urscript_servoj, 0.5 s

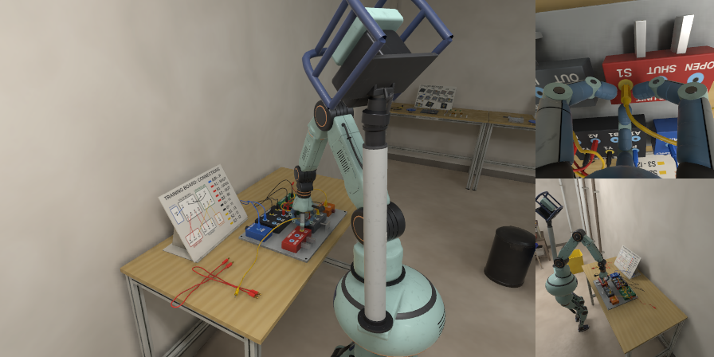R joints 34 28 118 9 28 -97, 342 -242 888, 0 1 -100, 58 82 1, 22, tips 0 -19 133, 17 9 132, -16 10 133. Torso joints 290. Base. Camera -204 926 1661, 48 -78 -39, -85 -53 0
servoj([0.5978, 0.4923, 2.0595, 0.1596, 0.4957, -1.6897])
rq_move(215)
set_thumb([0.000, -0.019, 0.133])
set_index([0.017, 0.009, 0.132])
set_middle([-0.016, 0.010, 0.133])
set_torso([0.290])
set_base([0.000, 0.000, 0.0000])

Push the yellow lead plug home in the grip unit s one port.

servoj([0.5926, 0.4924, 2.0614, 0.1419, 0.4912, -1.6701])
rq_move(232)
set_thumb([0.000, -0.014, 0.133])
set_index([0.013, 0.007, 0.132])
set_middle([-0.012, 0.007, 0.133])
